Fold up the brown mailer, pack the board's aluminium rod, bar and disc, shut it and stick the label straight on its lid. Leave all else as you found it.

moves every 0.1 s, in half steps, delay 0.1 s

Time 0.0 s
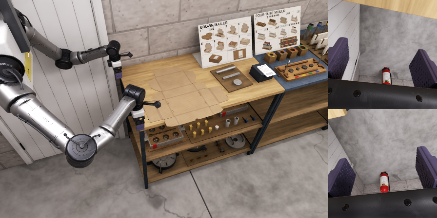C549 R472735431500600500533500406094e430690360 L431760549500600500533500406094e352736553

hold
B500500496
B500500485
B500500471
B500500456
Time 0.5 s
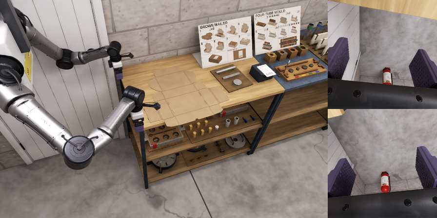C549 R471735427500600500530500405094e429690359 L433760547500600500530500405094e354736552

B500500444
B500500435
B500500430
B500500427
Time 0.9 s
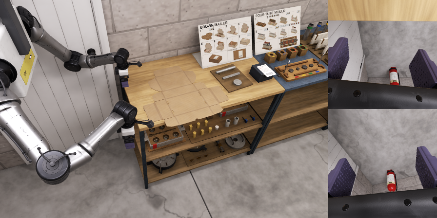C549 R463735402500600500513500401094e411690344 L446760527500600500513500401094e368736547

B500500427
B500500431
B500500437
B500500447
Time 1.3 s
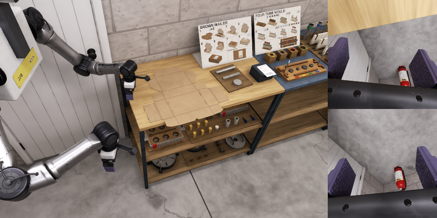C549 R448735375500600500492500400094e384690329 L458760501500600500492500400094e386736537

B500500459
B500500473
B500500487
hold
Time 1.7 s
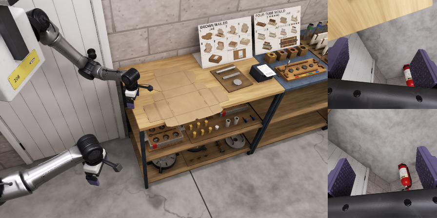C549 R437735363500600500481500402094e366690324 L461760486500600500481500402094e395736529

hold
hold
hold
R483514492505510503460 L483516480493510493460
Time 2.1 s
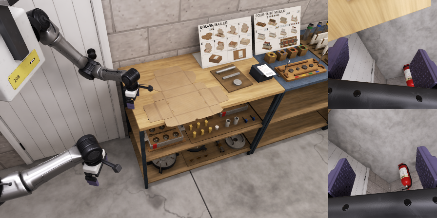C549 R437735363500600500481500402094e366690323 L461760487500600500481500402094e395736529

R464528485509522509460 L464530455488522485460
R438542474516534514460 L434540428481536478460
R427546468518540516500 L422536414476546475500
R433540471516536514460 L425528423479542477460
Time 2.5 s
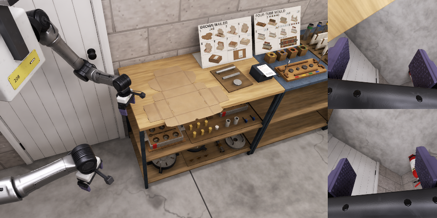C549 R428742359494599509463506407088e359691321 L452766475511599488461494408088e387740530

R453528480512528511460 L444516443485530482460
R477514491505516505460 L472506470493516491463
R492504497502506502460
R502500500500500500468
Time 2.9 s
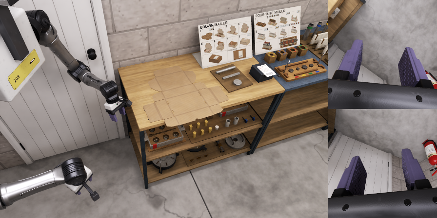C549 R419747355490598517447509416052e349690317 L441769465518596477444491418052e377744532

R502500500 L502500500498500500500
L500500500
hold
R496502499500502502500 L496500499
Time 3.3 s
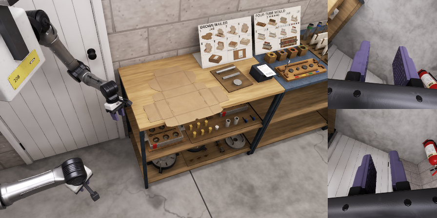C549 R419747355489598517447509416024e349690317 L442769465518595476444490418038e377744532

R477512491505516507500 L476500487502508502500
R451524480508532515500 L448502473502516502500
R421536470511548523500 L413500457500526502500
R402540465512562531500 L390498450500532502500
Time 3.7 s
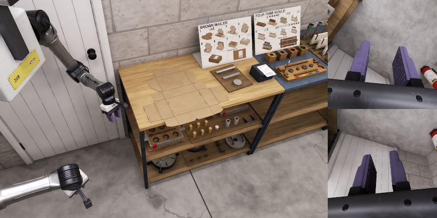C549 R412750353485596523433508426024e345689316 L434770461515596476437490423038e375744532

R390536465513570537500 L376496448500536500500
R391528468511572539500 L372494451499538496500
R394518476509572539500 L369492459499542492500
R399510484507570539500 L370492467496544486500
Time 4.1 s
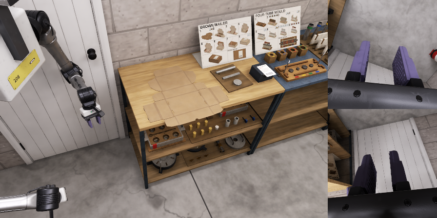C549 R389758346477588542405490469024e330682312 L407768450510596472419492443038e366746532

R406504495507572539500 L369496471492544483500
R414502506509572539500 L367502474490544483500
R422500519509572539500 L367508474490544485500
R427502530507572537500 L367510472490544489500
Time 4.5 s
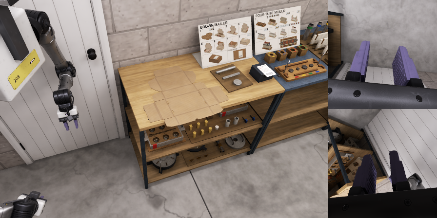C549 R370759345480578559410462520024e319670309 L379768444511593464404501473038e356746537

R431508544505574534500 L365506470491540495500
R431514554504574532500 L364500468494536501500
R424522563500576532500 L366494468495534505500
R418528568496576533500 L375490471493532505500
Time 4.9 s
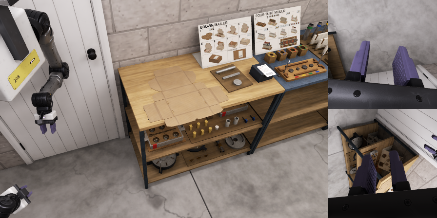C549 R354761355497573568445441560024e314660309 L350769437502590457400503501038e346746537

R411532573492574533500 L398488478495526505500
R403532574489572536500 L425488484497518505500
R397528577487570538500 L460492491499510504500
R394524581488568542500
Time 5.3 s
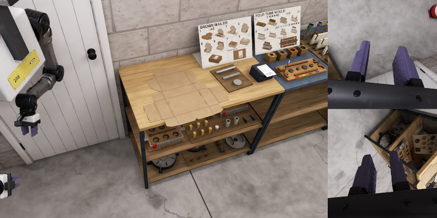C549 R334768371513579560502439579024e312658309 L330766433492588454402500518038e338746533

R398516582492568544500
R402508582496568545500
R414500580500570544500
R424496579504570542500 L500500500
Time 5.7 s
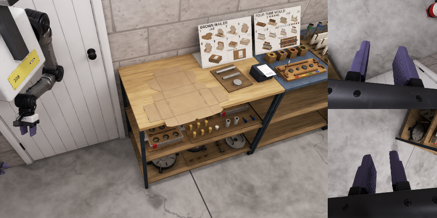C549 R313770389514586549559453566024e308668311 L329766433491588454402500519038e338746533

R435492573507572537500
R443490568511574535500
R450488561513574533500
R455486557514574530500
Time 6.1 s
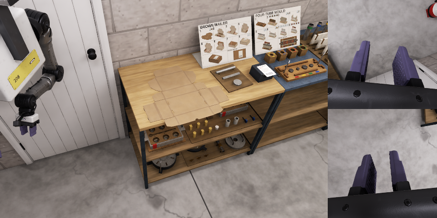C549 R299769405516587546594472520024e299680316 L329766433491588454402500519038e338746533

R458484550514574530500
R463486541514570528500
R470488530511558523500
R478492519508542515500
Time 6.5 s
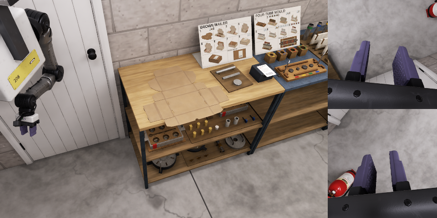C549 R290766415522586545594494467024e288685322 L329766433491588454402500519038e338746533

R487494510503524510500
R497498505e500506502
hold
hold
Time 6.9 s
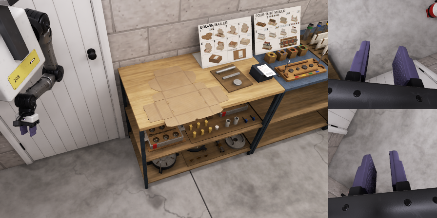C549 R288765417523587544588500453024e285686325 L329766433491588454402500519038e338746533

hold
B501500503
B503502507
B505503512
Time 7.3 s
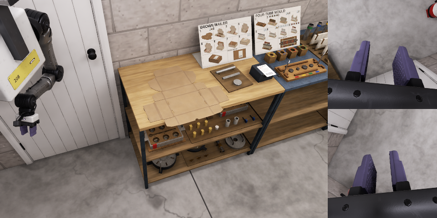C549 R289765416523587544589500454024e285686324 L330766433491588454402500518038e338746533

B507504517
B509505522
B512506527
B515508532
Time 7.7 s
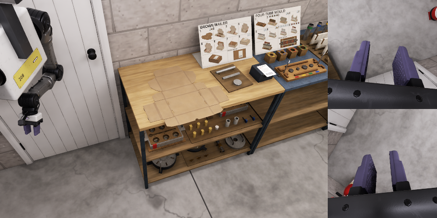C549 R295765416520587545591500459024e295686324 L335766434494588454401500513038e337746534

B517509537
B520509541
B524510545
B528511549
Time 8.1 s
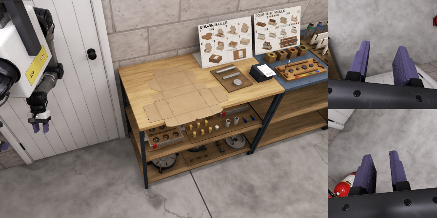C549 R309765414515587547595500469024e318686323 L346766437499588453400500501038e337746537

B532511553
B536511557
B540511561
B544510565
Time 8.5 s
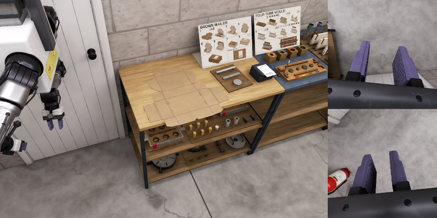C549 R332765415507587549599500485024e354686326 L365766444507588454401500485038e339746541

B549508568
B553506570
R502500500 B557504573
B561501576
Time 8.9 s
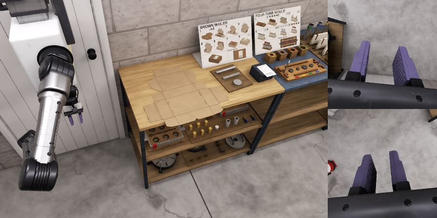C549 R364765418497587549600500506024e403686336 L391766453516588456406500465038e345746543

B565497578
B568492579
B570488581
B570485582
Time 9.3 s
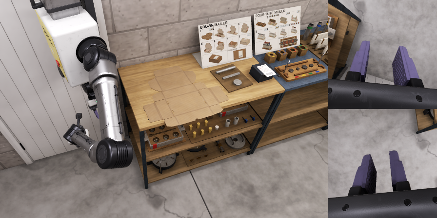C549 R406765426486587547596500529024e461686356 L423766467526588461417500444038e357746544

B571480583
B571474584
B569469584
B567465584
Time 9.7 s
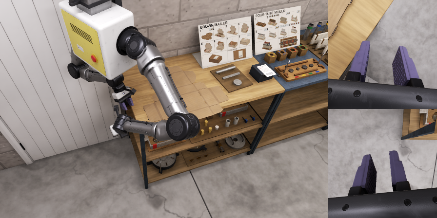C549 R451765439474587542585500552024e521686385 L458766483535588469434500425038e374746542

B565462583
B562459583
B557455582
B552453581
